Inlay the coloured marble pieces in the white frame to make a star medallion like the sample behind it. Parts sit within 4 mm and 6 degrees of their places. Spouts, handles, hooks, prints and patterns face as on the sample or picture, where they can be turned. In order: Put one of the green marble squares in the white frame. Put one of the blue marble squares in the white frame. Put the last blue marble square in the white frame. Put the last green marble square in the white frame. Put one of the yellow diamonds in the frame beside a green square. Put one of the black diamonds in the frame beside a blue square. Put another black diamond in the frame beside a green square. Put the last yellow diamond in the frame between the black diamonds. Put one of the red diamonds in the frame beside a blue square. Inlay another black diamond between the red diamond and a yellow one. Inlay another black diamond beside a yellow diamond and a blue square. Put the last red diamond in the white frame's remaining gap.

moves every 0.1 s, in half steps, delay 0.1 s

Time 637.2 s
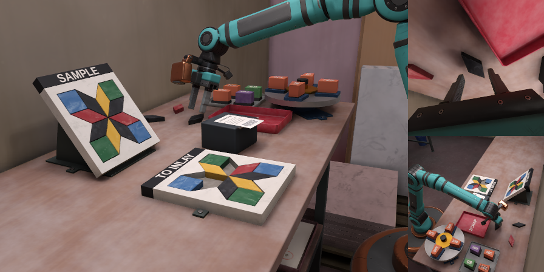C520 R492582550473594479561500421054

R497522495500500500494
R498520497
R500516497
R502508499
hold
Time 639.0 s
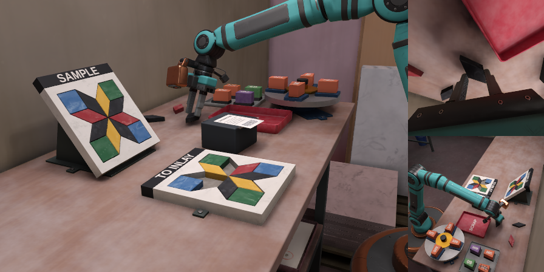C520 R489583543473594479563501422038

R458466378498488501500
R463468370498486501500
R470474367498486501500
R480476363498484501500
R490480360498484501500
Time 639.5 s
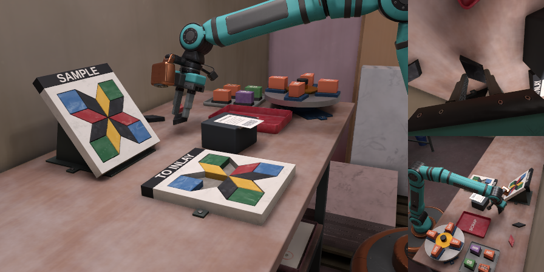C520 R480577517475594476570500428038

R502480360498484501500
R514482360498484501500
R524484361500484500500
R537488364499484498500
R546490367499484498500
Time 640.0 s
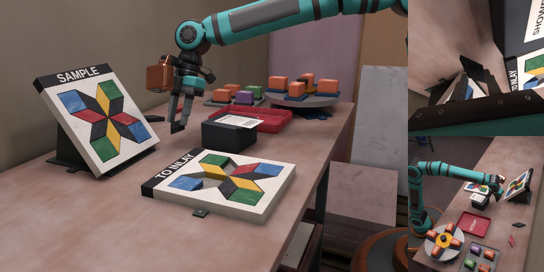C520 R482574488478594474578501437038

R560494373497484500500
R570496377498484501500
R581500382498486501500
R586502389500486500500
R589508396499486498500
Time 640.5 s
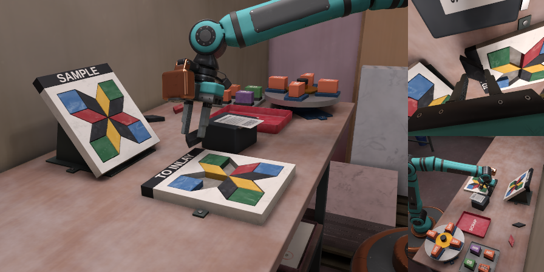C520 R495574461481594471584500446038

R588510406500488500500
R581516424498490501500
R568518440498492501500
R547522462499494498500
R528520478499496498500
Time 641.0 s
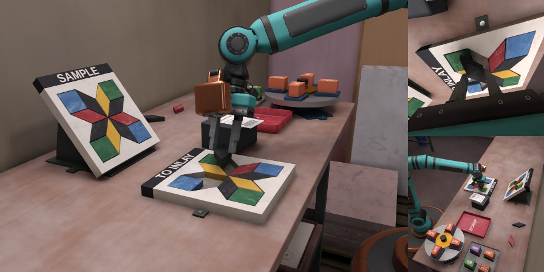C520 R512577444483594469588501453038

R515514490
hold
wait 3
R503498500
R503502500
R503504500
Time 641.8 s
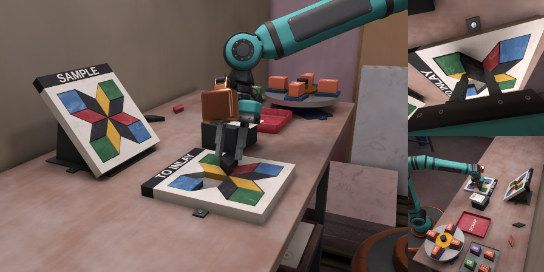C520 R514580442484594469589500454038

R501506502
R501506502
R503508500
R503508500
R503506500
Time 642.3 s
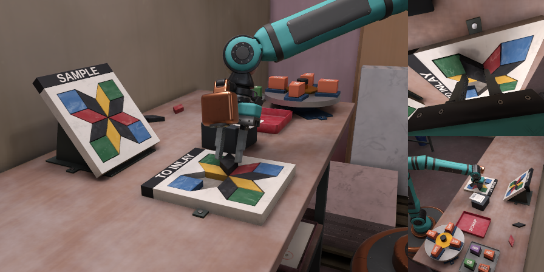C520 R514582442484594469589500454038

R503506500
R504506502
hold
hold
hold
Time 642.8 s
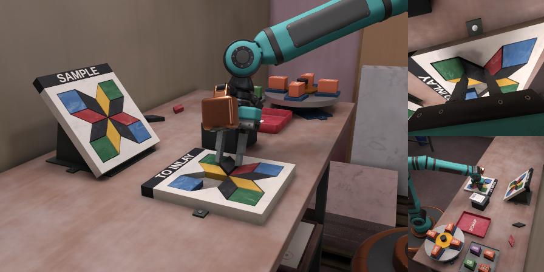C520 R514584442484594469589500454038

hold
R502496499500500500510
R502496499500500500508
hold
R503498500
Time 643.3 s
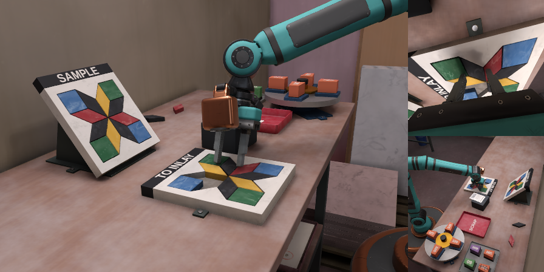C520 R514584442484594469589500454046

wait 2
R500488503
R494478509500504500508
R478468525500508500500
R463462541500514500500
R442460563500520503500
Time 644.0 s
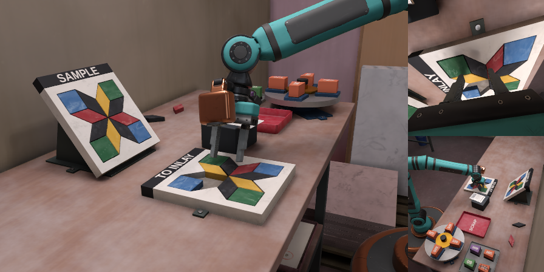C520 R512581444484594469588499452054

R430462581500524503500
R421466597500526503500
R420472605500528500500
R422474611500530500500
R426478613501530502500
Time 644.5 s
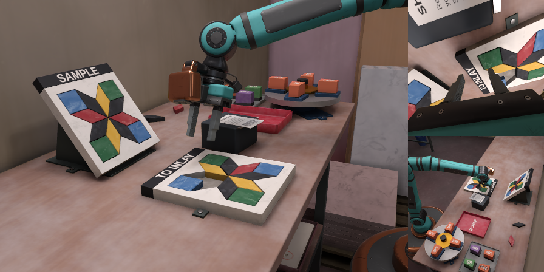C520 R496574462478593472578499437054

R429482618501530502500
R433486620501528502500
R437488622500528503500
R440490623500528503500
R444492625500528503500
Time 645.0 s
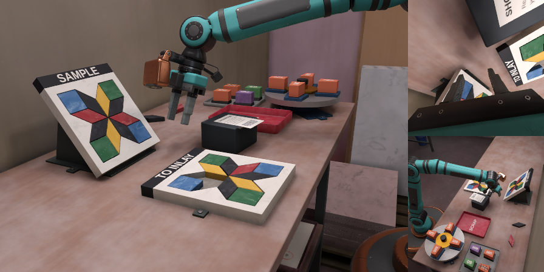C520 R481571487472593477563499422054

R448494627501528502500
R450500628501528502500
R453502628501528502500
R454506630501526502500
R457508630501524502500
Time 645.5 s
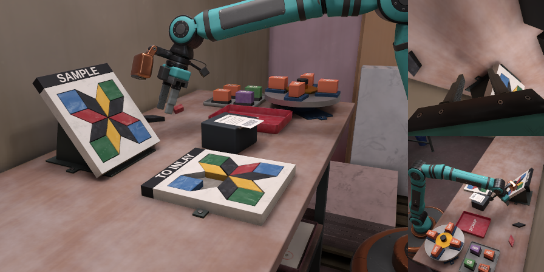C520 R469571514467593483545499411054

R460512631501524502500
R460518628501522502500
R460524624501520502500
R459528612501518502500
R461530594501514502500
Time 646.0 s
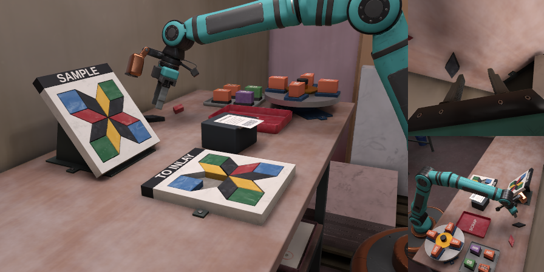C520 R460575541465593488530500405054

R467530575501510502500
R474526550501506502500
R483520531
R491510516
hold
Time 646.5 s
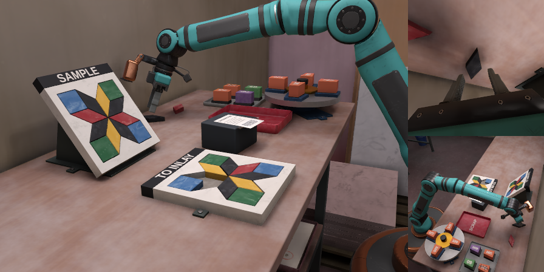C520 R453581554464593491525500403054

hold
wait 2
R499504498
R499510498
R496518498
R496520498500500500494
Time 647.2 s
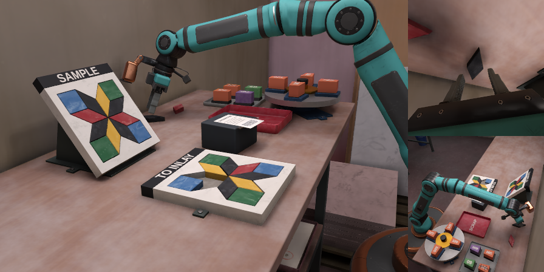C520 R452583555463593491524500403054

R498518497
R499516498
hold
R503504500
hold
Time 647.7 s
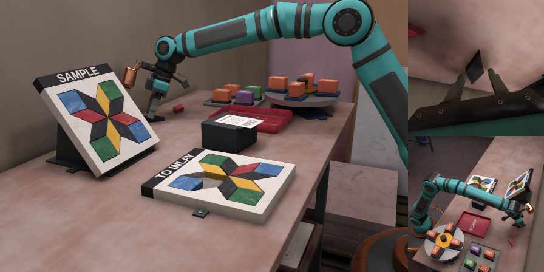C520 R451587554463593491524500403054

R503500500500500500479
R503498500
hold
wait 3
R502486499
R504472495
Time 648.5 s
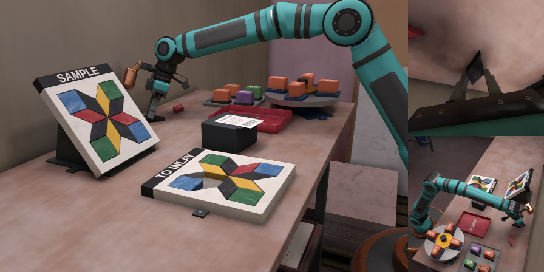C520 R452587554463593491524500403038

R508448487
R513426474
R522412451
R530410425
R539422402500498500500
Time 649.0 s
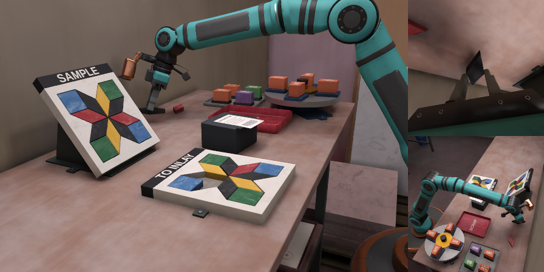C520 R453577551464593491524500403038

R544436386
R549452378
R551464374500498500500
R552472373
R552480373
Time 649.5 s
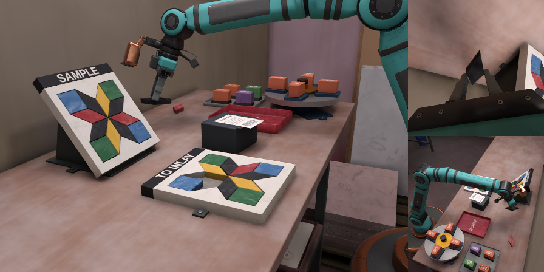C520 R462565527464593491525501403038

R551486371498498501500
R550492370
R553496370498496501500
R553500370
R553504370
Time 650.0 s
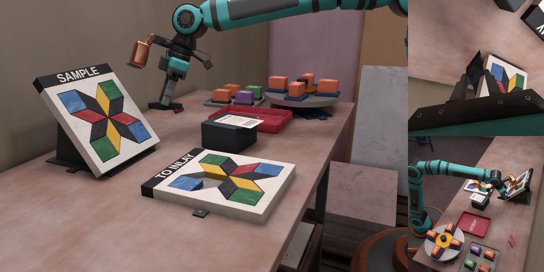C520 R472563500463592491527501404038

R551508371499498498500
R551510371
R551512371
R551516371498498501500
R551520371498496501500
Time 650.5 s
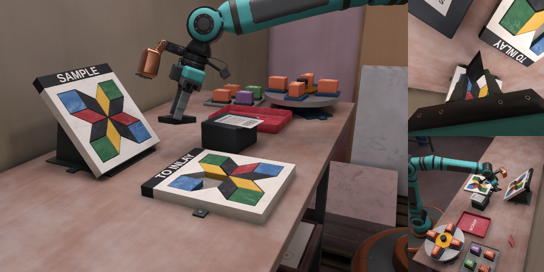C520 R483565473464593490528500404038

R552524373
R551528374
R548532381500498500500
R544536389
R539536406
